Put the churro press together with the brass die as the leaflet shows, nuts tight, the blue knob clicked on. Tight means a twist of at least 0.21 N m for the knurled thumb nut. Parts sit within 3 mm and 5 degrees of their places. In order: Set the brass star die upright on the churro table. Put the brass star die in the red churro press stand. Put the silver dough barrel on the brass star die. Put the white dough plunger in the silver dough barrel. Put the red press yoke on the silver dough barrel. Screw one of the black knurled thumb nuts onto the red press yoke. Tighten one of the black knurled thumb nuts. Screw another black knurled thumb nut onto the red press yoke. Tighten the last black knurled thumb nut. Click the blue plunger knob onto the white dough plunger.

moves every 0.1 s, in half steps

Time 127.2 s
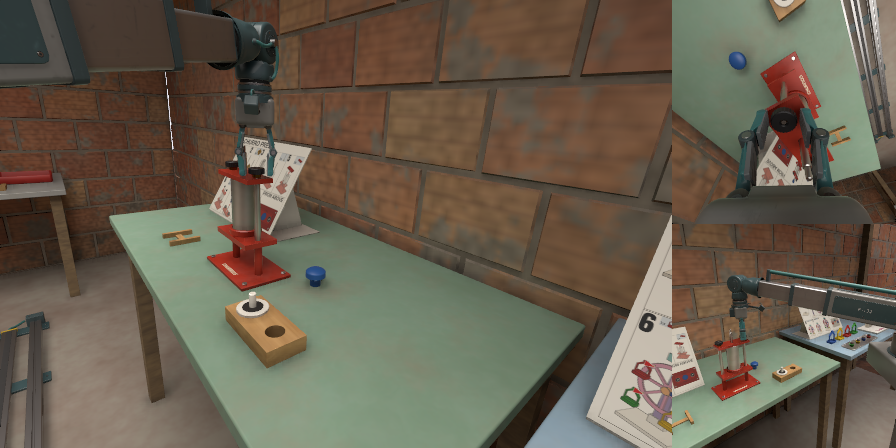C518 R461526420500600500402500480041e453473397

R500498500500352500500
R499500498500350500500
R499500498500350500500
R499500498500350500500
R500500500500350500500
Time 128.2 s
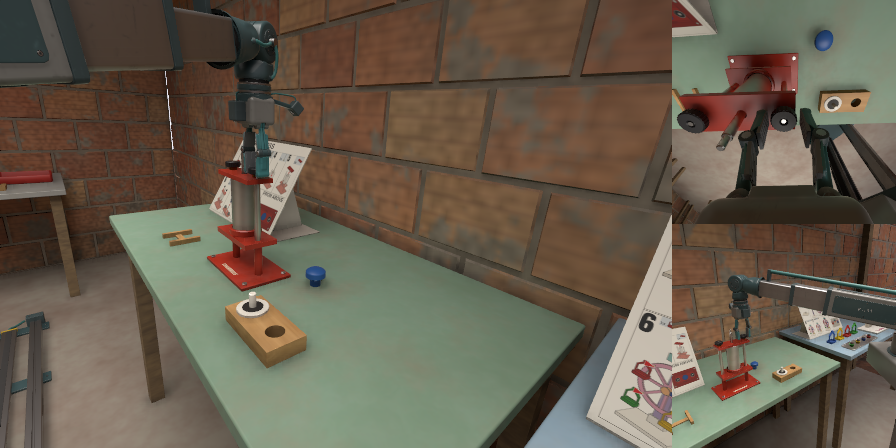C518 R461526420500600501572500430040e453473396

R500500500499350498500
R500500500499350498500
R500500500499350498500
R500500500500350500500
R503500501500350500500
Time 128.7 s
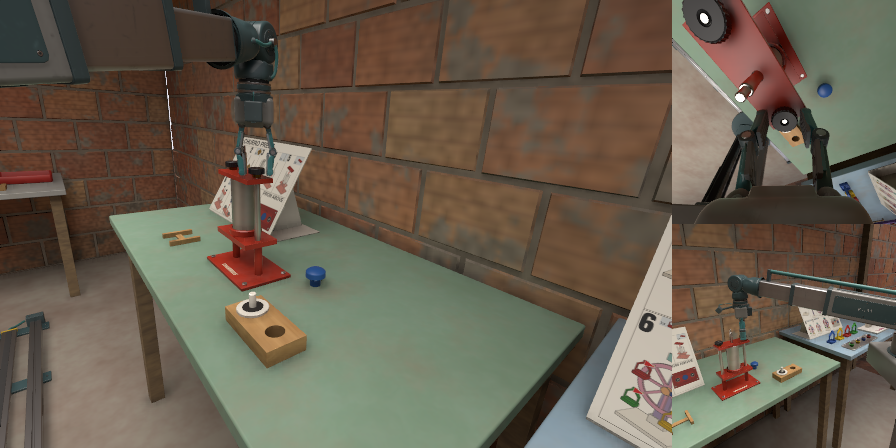C518 R461526420500600500599500517040e453473397

R503500501500350500500
R501500502500352500500
R500500500500352500500
R500500500500350500500
R500500500499350498500
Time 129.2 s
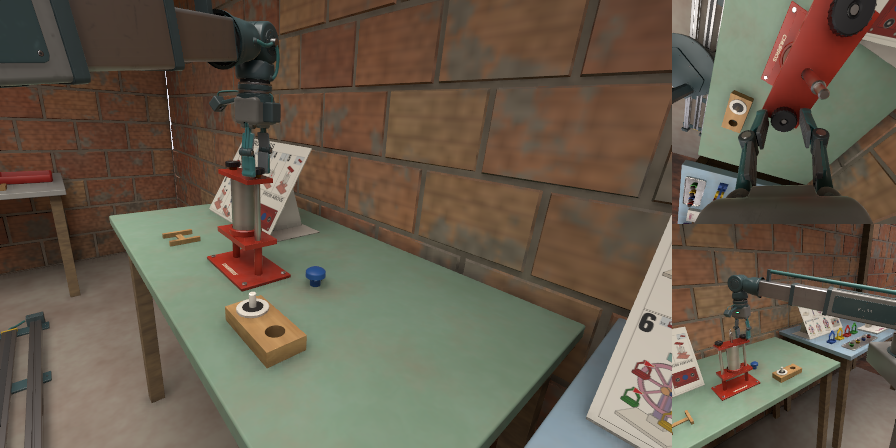C518 R461526420500600500525500597040e453473397

R500500500499350498500
R498500501500350500500
R498500501500350500500
R498500501500358500500
R500500500500398500500
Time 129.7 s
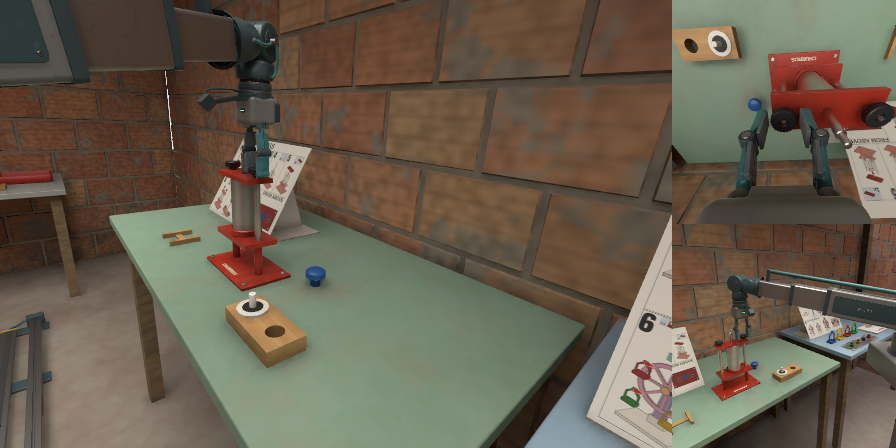C518 R461526420500600500430500571040e453473397

R500500500500442500500
hold
hold
hold
hold
R500500500500504500460
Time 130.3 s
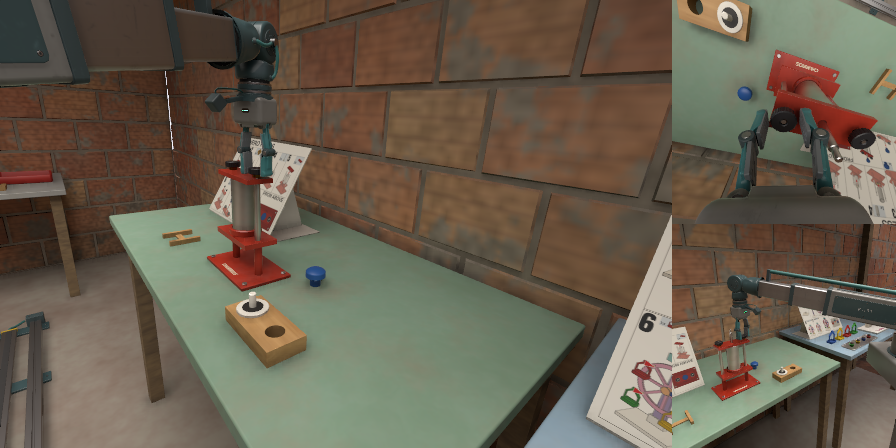C518 R461526420500600500414500551040e453473397

R500500500500514500500
R500500500500554500500
R500500500500596500500
R500502500500628500500
R500502500500642500500
